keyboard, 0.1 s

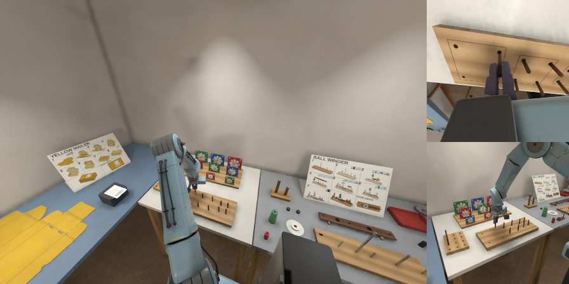R -125 727 669, 0 100 9, 100 0 0, 6. Base. Camera 817, 0 50 87, 100 0 0

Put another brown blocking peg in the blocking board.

> f2 x6
